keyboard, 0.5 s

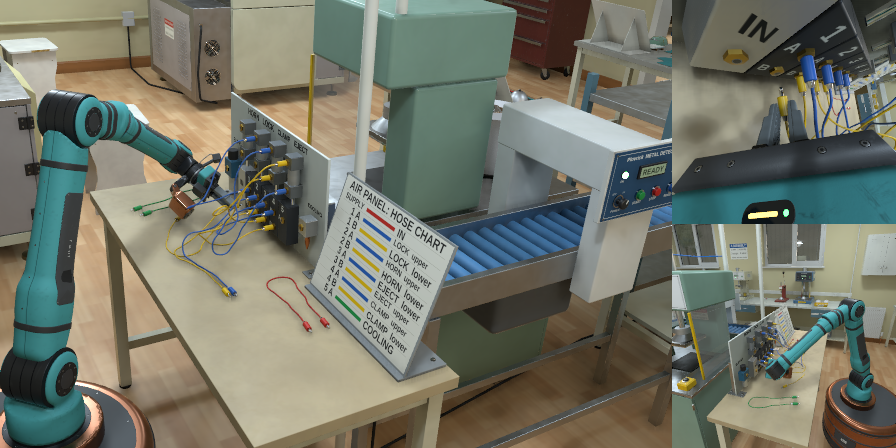R -262 924 1989, 79 50 -37, 28 -82 -50, 12. Camera 984, 2 44 90, 100 -5 0

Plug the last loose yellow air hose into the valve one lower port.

> d11 r1 w6 x12
